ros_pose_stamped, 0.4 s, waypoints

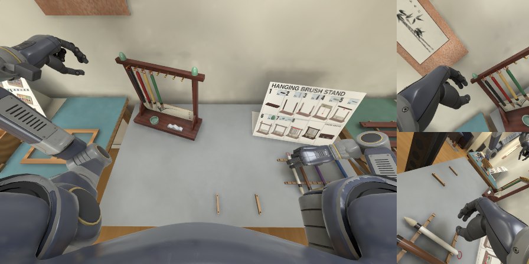R 299 -434 95, 11 13 -99, -9 99 12, 19, tips 15 30 124, 24 64 126, 6 64 125, -10 40 66, -21 39 59. L 510 378 432, 55 -9 -83, -82 14 -56, 22, tips 15 -28 125, 24 -65 125, 6 -65 126, -10 -40 66, -22 -39 60. Base. Head 0 57. Camera 102 -1 674, 54 0 -84, 0 -100 0
right_pose: {position: {x: 0.2989, y: -0.4345, z: 0.0945}, orientation: {x: -0.041, y: 0.996, z: 0.061, w: 0.057}}
right_gripper: {position: 0.0189}
right_thumb: {thumb_x: 0.0150, thumb_y: 0.0299, thumb_z: 0.1241}
right_index: {index_x: 0.0241, index_y: 0.0638, index_z: 0.1258}
right_middle: {middle_x: 0.0059, middle_y: 0.0638, middle_z: 0.1251}
right_ring: {ring_x: -0.0098, ring_y: 0.0400, ring_z: 0.0659}
right_little: {little_x: -0.0214, little_y: 0.0392, little_z: 0.0594}
left_pose: {position: {x: 0.5102, y: 0.3785, z: 0.4319}, orientation: {x: -0.617, y: 0.731, z: -0.223, w: 0.187}}
left_gripper: {position: 0.0220}
left_thumb: {thumb_x: 0.0150, thumb_y: -0.0282, thumb_z: 0.1248}
left_index: {index_x: 0.0239, index_y: -0.0649, index_z: 0.1255}
left_middle: {middle_x: 0.0064, middle_y: -0.0655, middle_z: 0.1256}
left_ring: {ring_x: -0.0100, ring_y: -0.0400, ring_z: 0.0662}
left_little: {little_x: -0.0217, little_y: -0.0390, little_z: 0.0597}
base: {forward: 0.0000, left: 0.0000, turn_left: 0.000}
head: {pan: 0.001, tilt: 1.001}

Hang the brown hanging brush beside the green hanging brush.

right_pose: {position: {x: 0.2789, y: -0.5204, z: 0.0710}, orientation: {x: 0.000, y: 0.995, z: 0.098, w: 0.002}}
right_thumb: {thumb_x: 0.0149, thumb_y: 0.0299, thumb_z: 0.1241}
right_index: {index_x: 0.0241, index_y: 0.0637, index_z: 0.1258}
right_middle: {middle_x: 0.0059, middle_y: 0.0637, middle_z: 0.1251}
right_ring: {ring_x: -0.0099, ring_y: 0.0400, ring_z: 0.0660}
right_little: {little_x: -0.0211, little_y: 0.0392, little_z: 0.0593}
left_pose: {position: {x: 0.5103, y: 0.3780, z: 0.4321}, orientation: {x: -0.617, y: 0.731, z: -0.223, w: 0.187}}
left_gripper: {position: 0.0221}
left_thumb: {thumb_x: 0.0149, thumb_y: -0.0283, thumb_z: 0.1248}
left_index: {index_x: 0.0238, index_y: -0.0646, index_z: 0.1254}
left_middle: {middle_x: 0.0063, middle_y: -0.0655, middle_z: 0.1256}
left_ring: {ring_x: -0.0101, ring_y: -0.0400, ring_z: 0.0657}
left_little: {little_x: -0.0213, little_y: -0.0394, little_z: 0.0594}
base: {forward: 0.0000, left: -0.0002, turn_left: 0.000}
